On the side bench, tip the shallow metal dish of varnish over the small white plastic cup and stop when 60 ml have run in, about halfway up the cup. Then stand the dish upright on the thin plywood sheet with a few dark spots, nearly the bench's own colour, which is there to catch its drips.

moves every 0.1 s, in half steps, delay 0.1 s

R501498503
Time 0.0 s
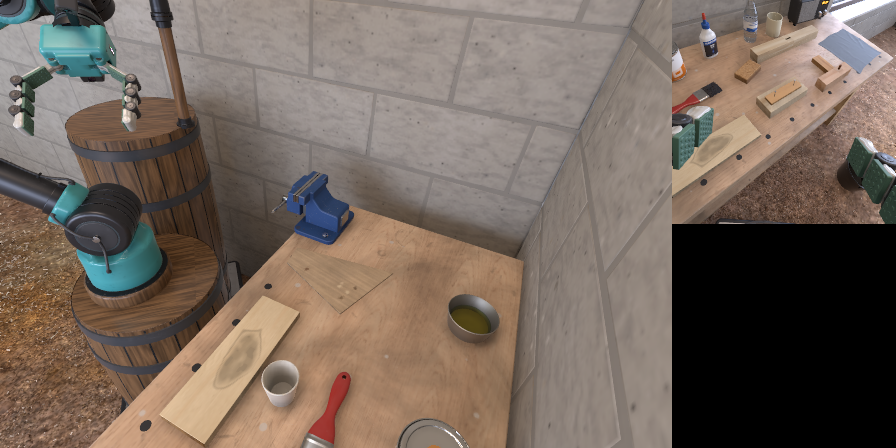C538 R412554365521557420403500475116

R504498501
R506500500500500500496
R518508502500498500500
R537518503502494501488
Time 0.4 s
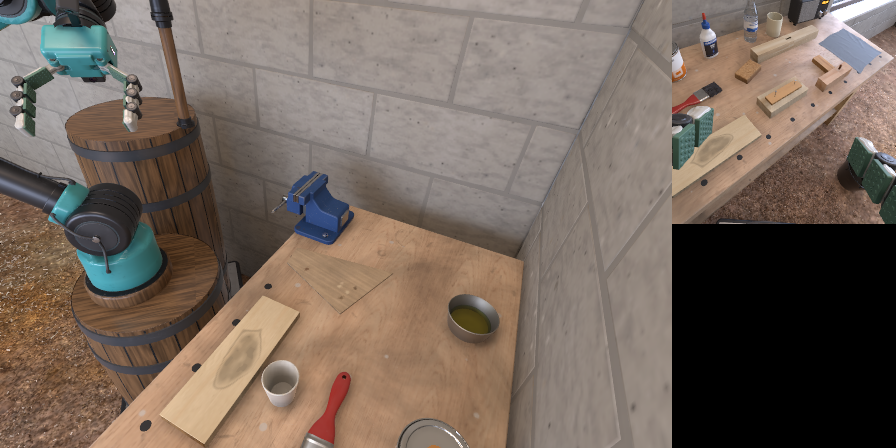C538 R414555365521557421403500474116

R561528503503490499500
R580538504503486497483
R594544505505484498500
R600548505505484498492
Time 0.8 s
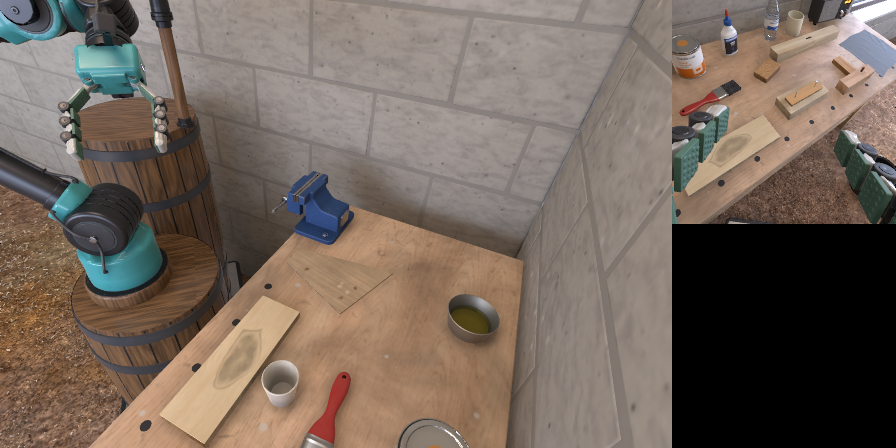C538 R429563365528559424406501466097

R603548504505482498500
R603550504505482498489
R602550506505482498500
R602550506507482498490
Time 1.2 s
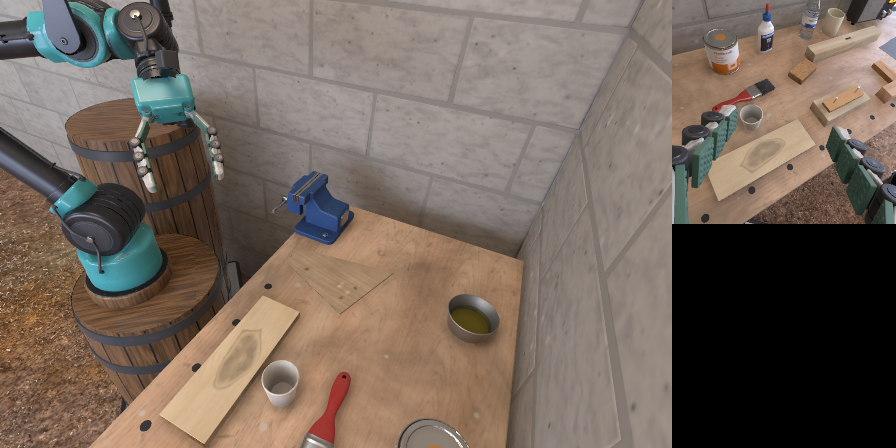C538 R448572365536560429410503457081

R600550505507480498500
R601550503505482498489
R600548505505482498500
R602548506507482498489
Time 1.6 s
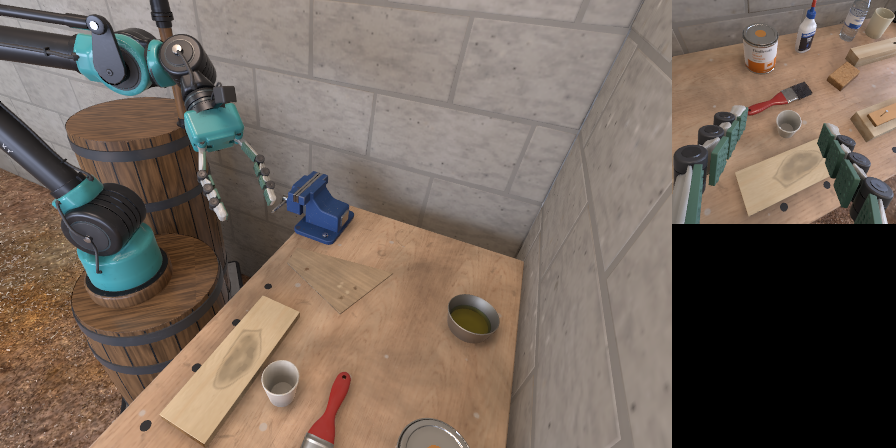C538 R470583366545562436416505447065

R602550506508482496500
R601550503505482498490
R600548505505482498500
R600548505507482498490
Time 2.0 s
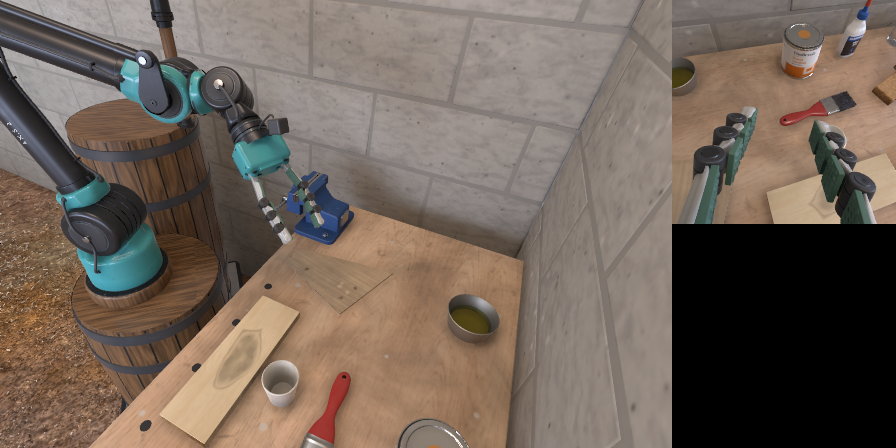C538 R494596367554564445424509436050

R601550503507482498500
R601548503505482498491
R599548504505482498500
R597550504507484498496
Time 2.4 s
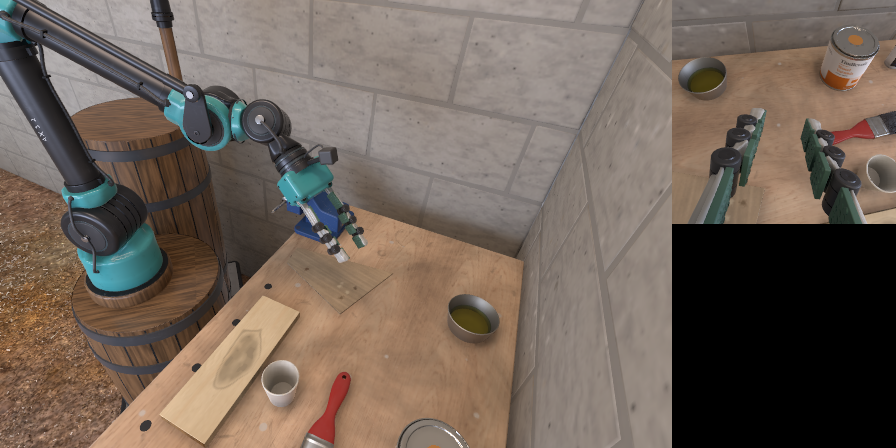C538 R515607367561565455433513427035

R593552502507484498500
R589554501505486498500
R582556498503488499500
R578560497503490499500
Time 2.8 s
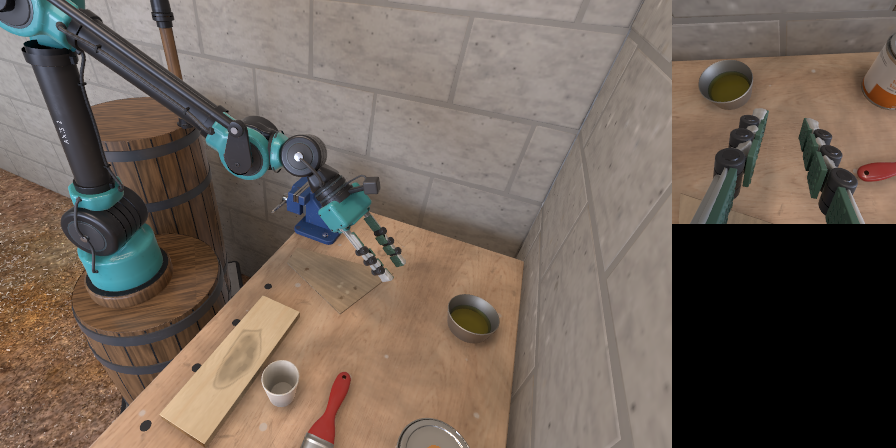C538 R532617367565566463439516422032

R574560495504490500500
R572560495504490500500
R570558496503490499500
R569556498503490499500
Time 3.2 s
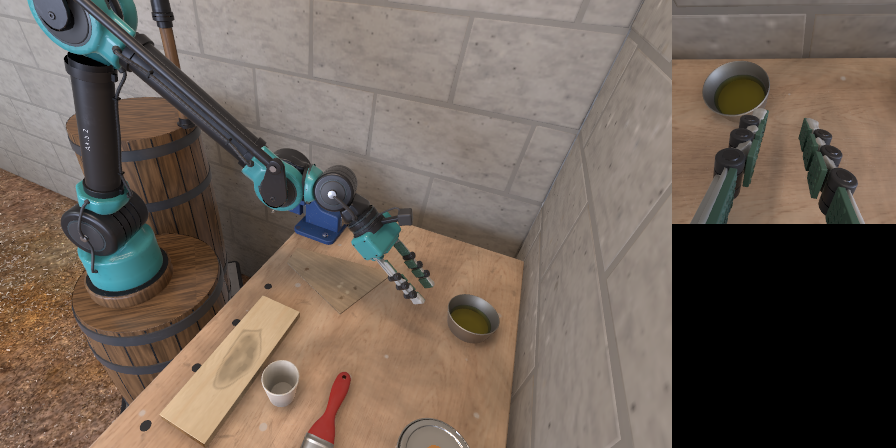C538 R549631366568566469445518418032

R559548496503492499500
R546538496502494501500
R529522498502496501500
R513508500
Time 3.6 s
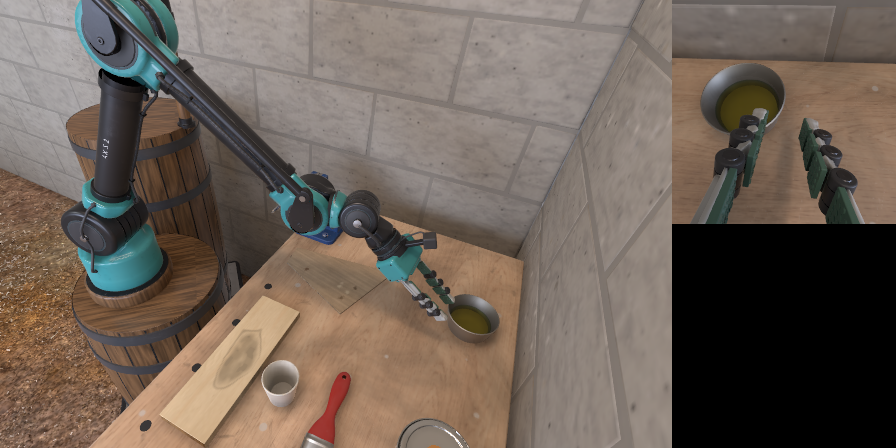C538 R561641365570567473449519416032

R502500501
hold
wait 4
R496494500
hold
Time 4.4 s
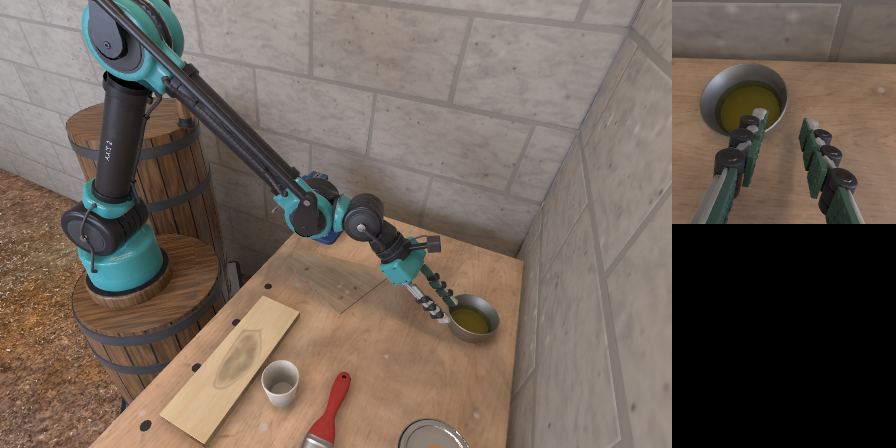C538 R562642365570567474450519416032

hold
R497496501
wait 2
R503500499
R508506496
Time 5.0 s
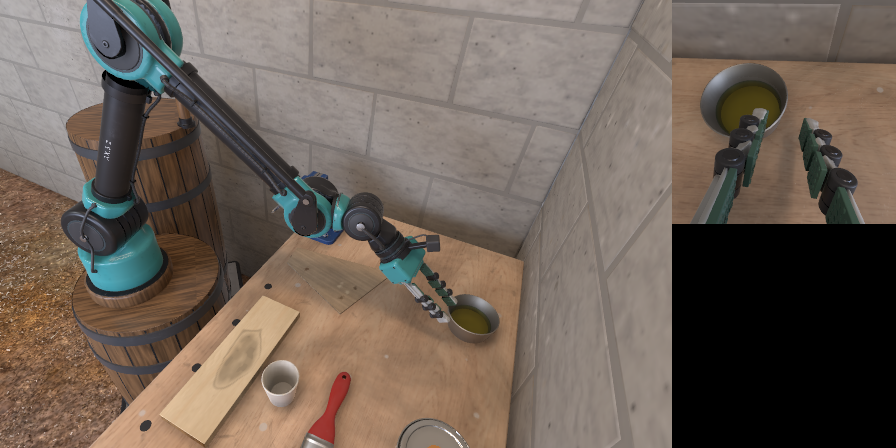C538 R562642365570567474450519416032

R521518491
R532530484
R539536482
R536534483
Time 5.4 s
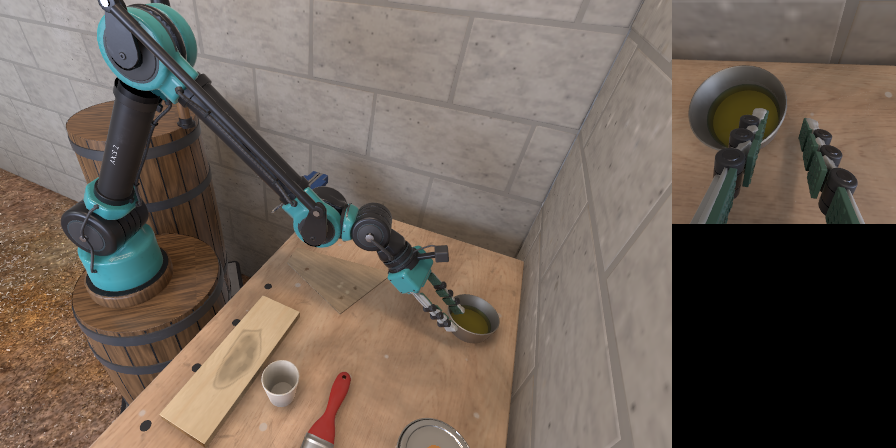C538 R567647362570567474450519416032

R528526487
R521518491
R512508496
R506502500
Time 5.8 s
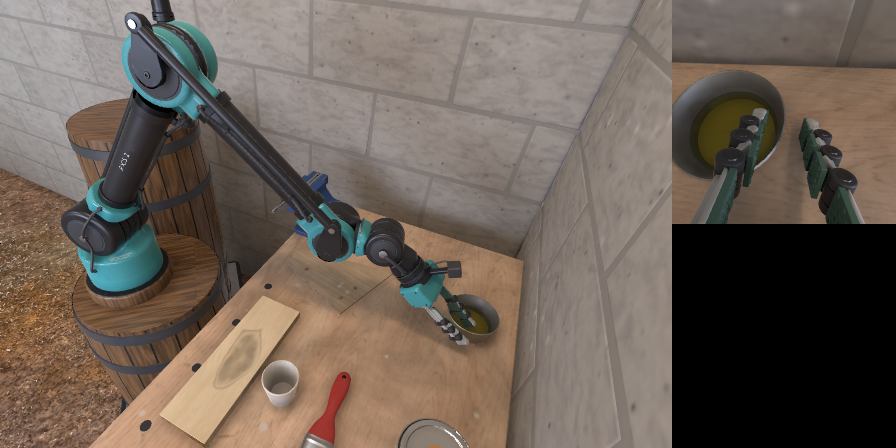C538 R573653360570567474450519416032

hold
R497498501
R498496499500500500468
R498496499
hold
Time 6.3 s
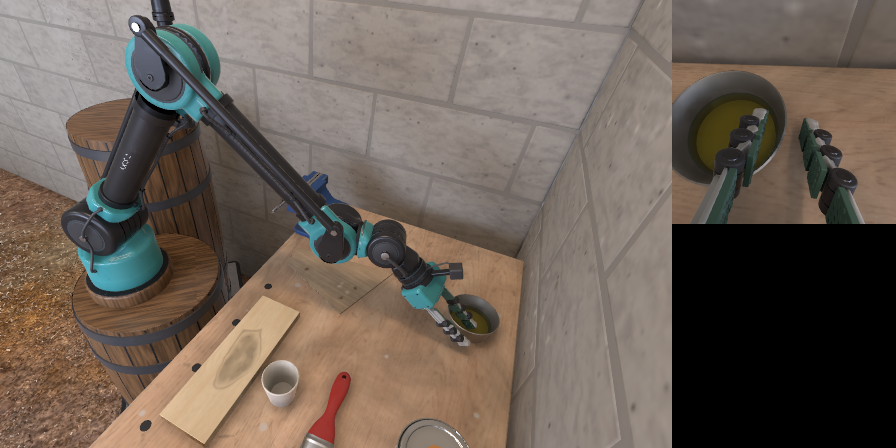C538 R574653360570567474450519416032

hold
hold
hold
hold
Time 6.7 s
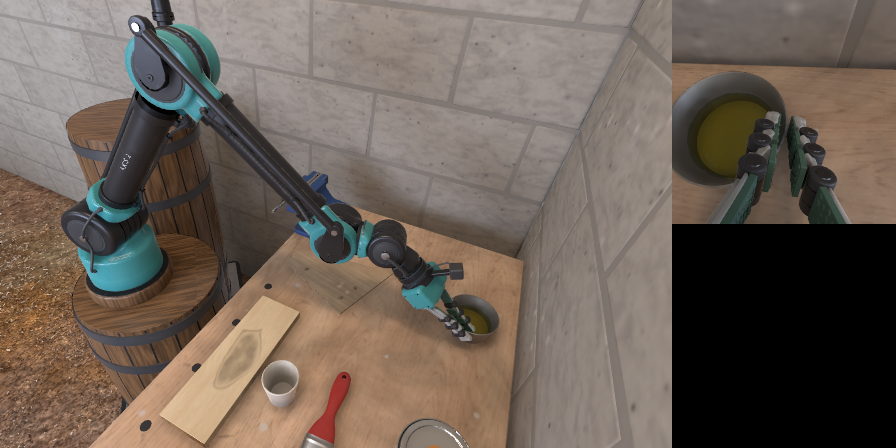C538 R574653359570567474450519416005

hold
hold
R497494501
R497490501
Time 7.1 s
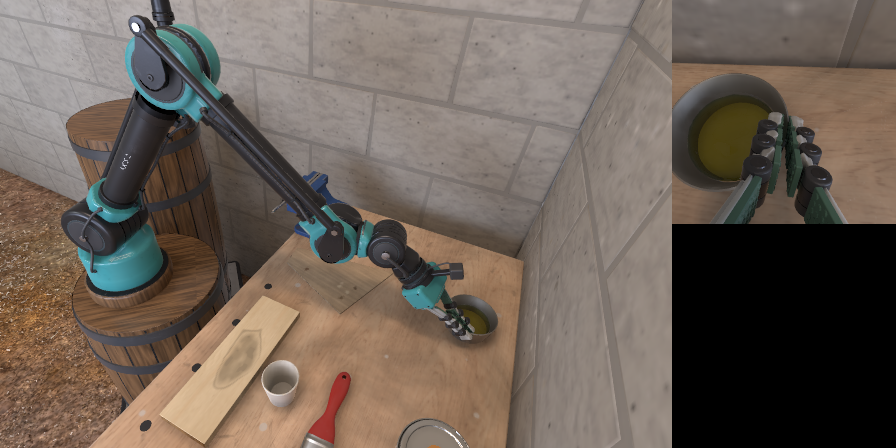C538 R574653359569567474450519416004

R496476500
R492462499
R486452497
R484450496
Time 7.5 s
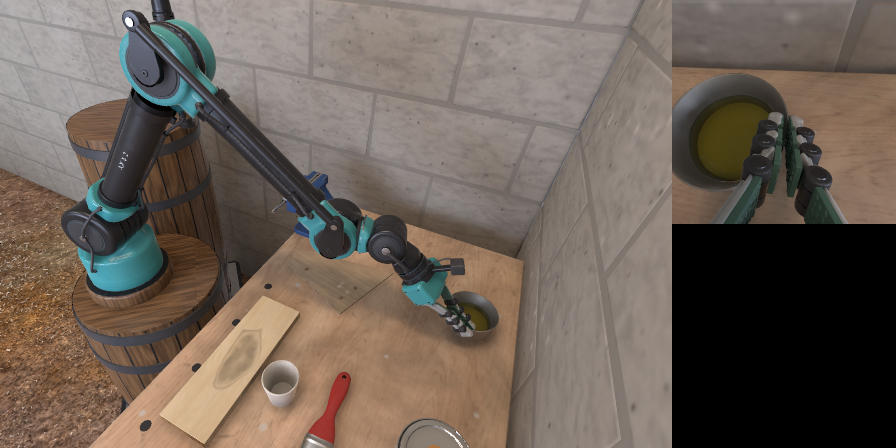C538 R573648359569567474450519416004

R486462497
R492478497
hold
R498494499
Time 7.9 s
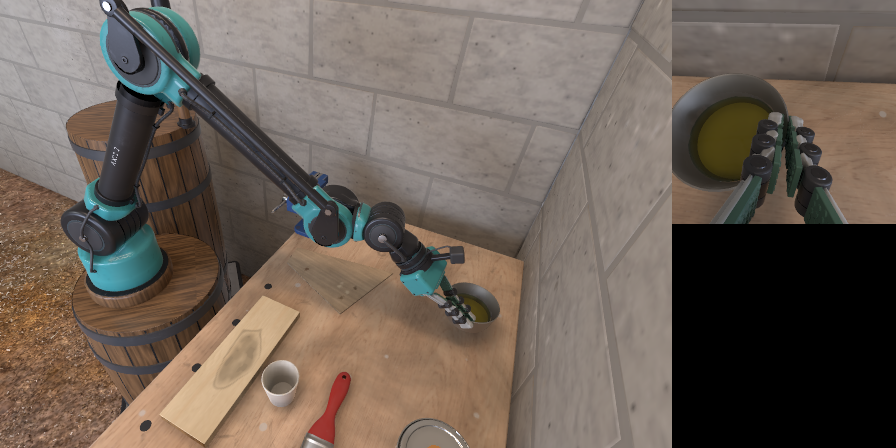C538 R571642359569567474450519416004

R497494501501500498500
hold
hold
R496496500
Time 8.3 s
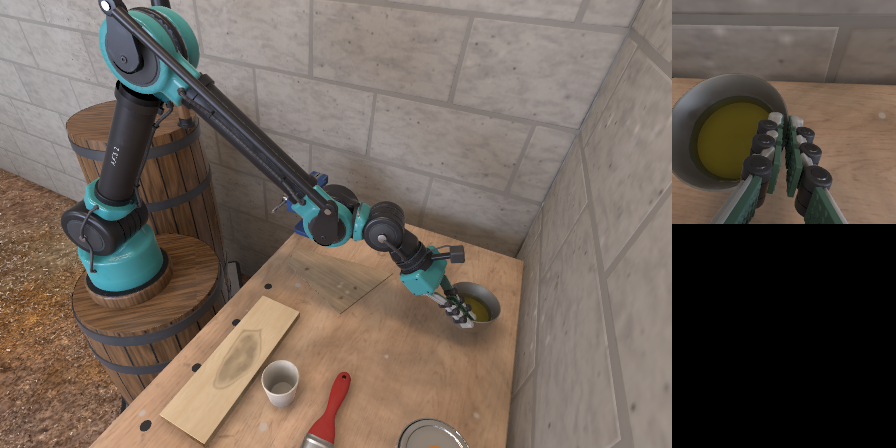C538 R571642359570567474450519416004

R490492498500502500500
R472486494500504500500
R454478487501506498500
R430468481501508498500
